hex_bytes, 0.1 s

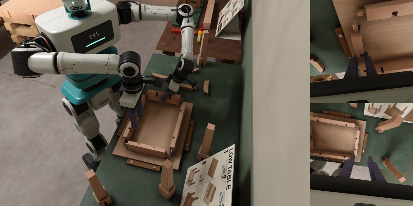R -85 674 543, 0 100 0, -27 0 -96, 44. L 23 913 891, -40 91 11, -27 0 -96, 20. Base. Camera 1765, -2 73 68, 100 3 0

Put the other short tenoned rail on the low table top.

800800800800800800A878087FD826800800800FFF800800800
